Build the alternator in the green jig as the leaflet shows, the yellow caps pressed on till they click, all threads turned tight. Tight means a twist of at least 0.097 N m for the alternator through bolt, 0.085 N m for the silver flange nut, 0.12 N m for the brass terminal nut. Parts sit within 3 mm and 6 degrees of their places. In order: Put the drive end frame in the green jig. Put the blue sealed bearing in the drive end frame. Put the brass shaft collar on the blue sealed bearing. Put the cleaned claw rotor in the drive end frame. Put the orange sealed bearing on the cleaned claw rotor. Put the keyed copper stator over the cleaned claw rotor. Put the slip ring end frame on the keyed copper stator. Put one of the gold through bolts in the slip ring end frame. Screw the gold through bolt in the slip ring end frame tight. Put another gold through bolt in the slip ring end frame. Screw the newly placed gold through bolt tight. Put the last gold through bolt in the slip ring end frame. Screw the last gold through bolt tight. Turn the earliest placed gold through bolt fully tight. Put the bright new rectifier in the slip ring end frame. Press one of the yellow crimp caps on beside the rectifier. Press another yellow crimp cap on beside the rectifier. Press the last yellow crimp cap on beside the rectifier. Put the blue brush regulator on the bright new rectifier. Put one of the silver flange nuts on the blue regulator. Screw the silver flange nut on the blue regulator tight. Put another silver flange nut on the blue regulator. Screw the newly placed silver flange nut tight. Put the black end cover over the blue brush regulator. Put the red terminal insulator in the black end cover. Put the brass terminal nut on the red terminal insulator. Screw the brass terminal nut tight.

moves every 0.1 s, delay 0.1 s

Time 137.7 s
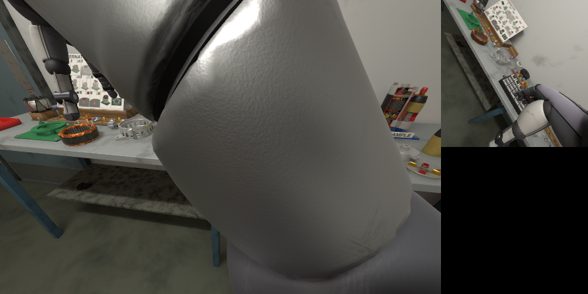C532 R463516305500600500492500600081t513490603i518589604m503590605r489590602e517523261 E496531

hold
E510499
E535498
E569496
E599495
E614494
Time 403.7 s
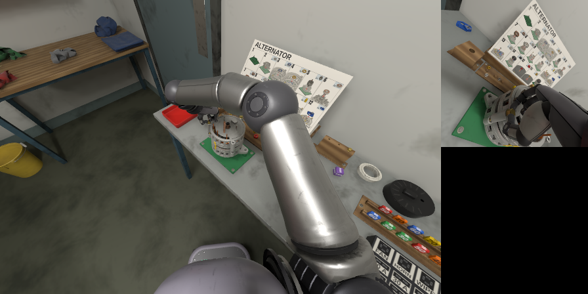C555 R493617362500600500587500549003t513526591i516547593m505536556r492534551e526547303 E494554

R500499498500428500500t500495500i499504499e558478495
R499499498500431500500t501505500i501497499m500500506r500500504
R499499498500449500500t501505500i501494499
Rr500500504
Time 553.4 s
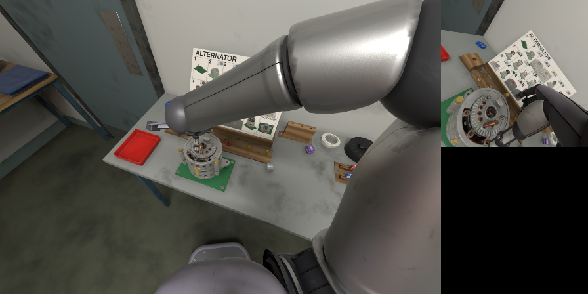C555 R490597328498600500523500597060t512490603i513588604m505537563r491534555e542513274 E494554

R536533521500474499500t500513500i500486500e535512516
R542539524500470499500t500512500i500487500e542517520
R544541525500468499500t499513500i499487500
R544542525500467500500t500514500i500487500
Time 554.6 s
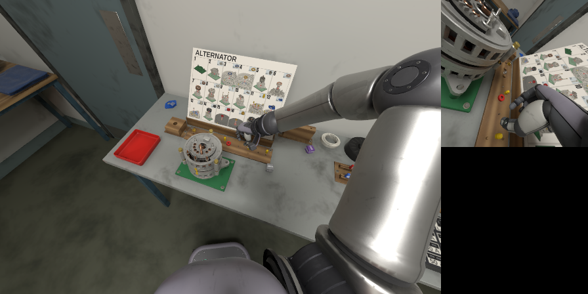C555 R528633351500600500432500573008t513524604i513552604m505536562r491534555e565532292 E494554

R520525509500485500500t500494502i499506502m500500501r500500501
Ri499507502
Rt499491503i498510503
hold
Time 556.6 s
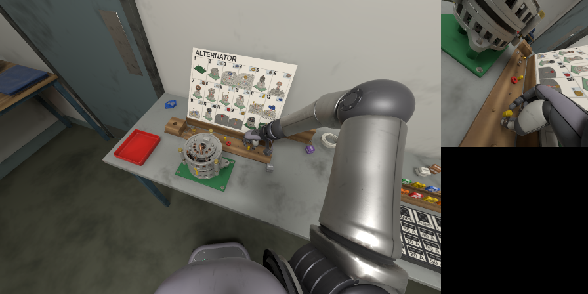C555 R536649356500600500418500557010t513523605i513555605m505537562r491534555e566547301 E494554

Rt500506500i500495500
Rt500507500
Rt500507500i501494500
Rt500506500i501494500
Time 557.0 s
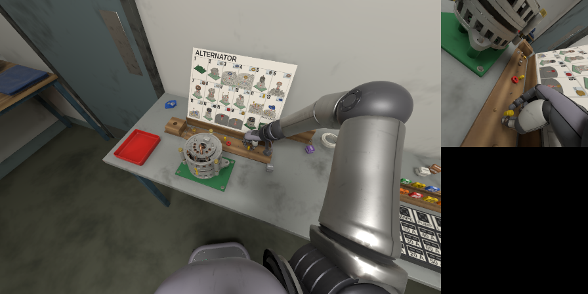C555 R536650356500600500418500557005t513527605i513552606m505537562r491534555e566547301 E494554

Rt500502499i500497499
Rt501506498i501494498m500500499r500500499
Rt501511496i501490496m500500497r500500497
Rt501512496i502490496
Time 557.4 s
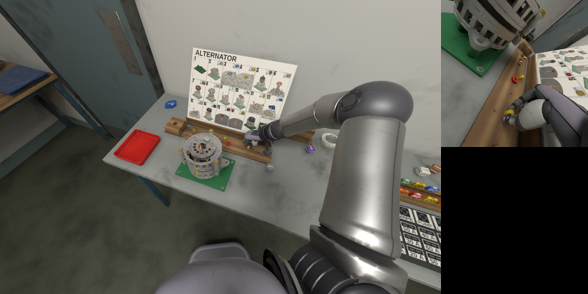C555 R536650356500600500418500557001t513529605i513549606m505537562r491534555e566547301 E494554

Rt501512496i502490496m500500497
Rm500500497r500500498
Rt501509497i501491497r500500498
Rt501506498i500494498m500500497r500500498
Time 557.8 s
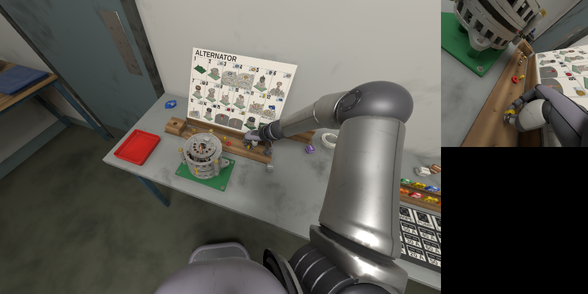C555 R536650356500600500418500557000t512530604i514549605m505537559r491534552e566547301 E494554

Rt501505499i500495499r500501498
hold
hold
R497490498
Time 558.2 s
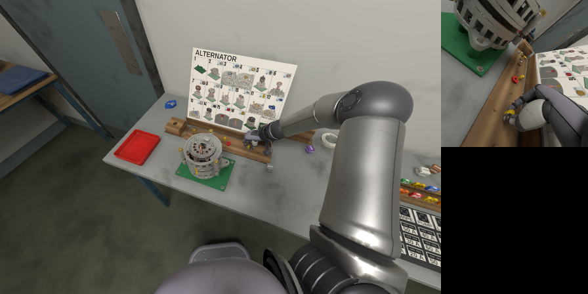C555 R536650356500600500418500557001t512530605i513549606m505537556r491535550e566547301 E494554

R493480496
R483468491500501500500e492472488
R474459486500503500500e488465484
R466453482500504500500e484459479
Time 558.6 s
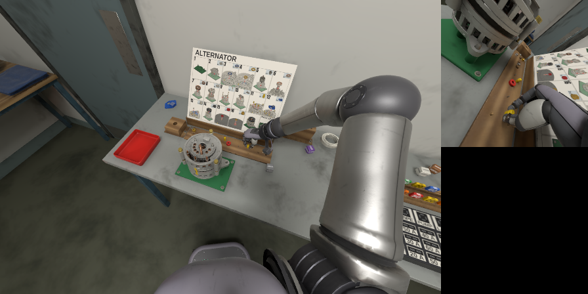C555 R534645355500600500418500558001t512530605i513549606m505537556r491535550e565543299 E494554

R462449480500505499500t502506498m500500501r500500501e477456475
R460447479500505500500t502507498i501493498e472456472
R460447479500505500500t502508497i501492497m500500499r500500499e466457468
R460447479500504500500t501509497i501491497e461459465
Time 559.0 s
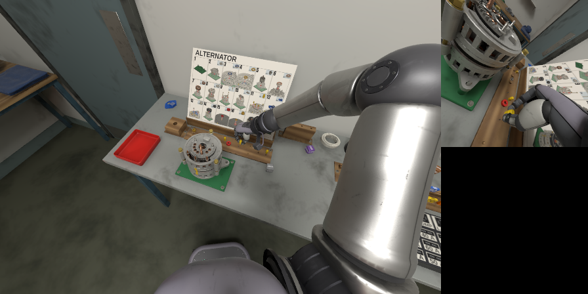C555 R523630349500600500421500562000t513530605i513549606m505537557r491535550e559529292 E494554

R460447479499504500500t501510497i502490497m500500498r500501498e455462461
R459448479499504500500t501511496i502490496m500500498r500501498
R458450478500505500500
R454457476500506500500m500501498
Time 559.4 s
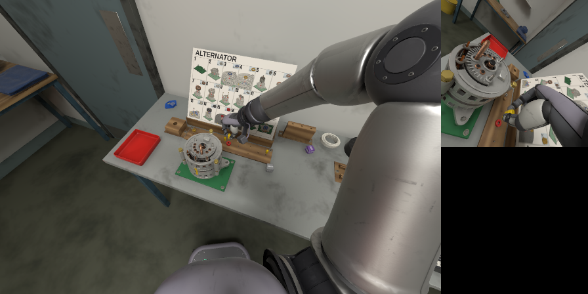C555 R510613343500600500424500565000t513530604i514549606m505537555r491536548e546516280 E494554

R449464473500506500500r500500499
R445476472500506500500e454492458
R455487477500505500500e467496470
R472495485e483499484
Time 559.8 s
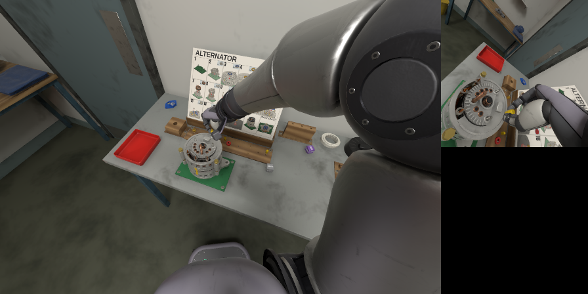C555 R495600335500600500429500570000t513531604i514549605m505538553r491536547e529510264 E494554

Re494500494
Rt502509497i501491497
Rt501505499i500494499r500500501
Ri500495499m500499502r500499502
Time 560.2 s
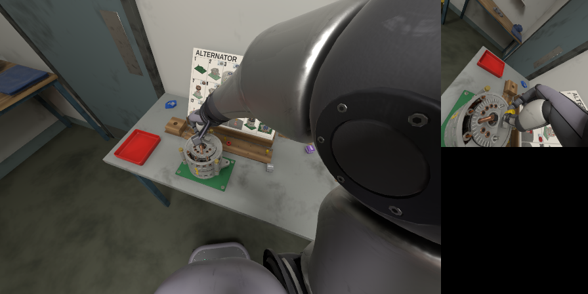C555 R488599331500600500431500572000t513531604i514549605m505538553r491536547e524510260 E494554

Rm500499503
Rr500499502
Rm500500502r500500502
R500500500
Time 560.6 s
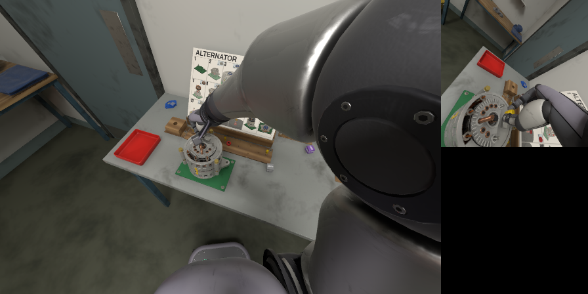C555 R488599331500600500431500572000t513530605i513549606m505537555r491535549e525510260 E494554

hold
R500500500
hold
R500500500
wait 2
R494503496500501500500e501500502
R486506493500502500500e501500503
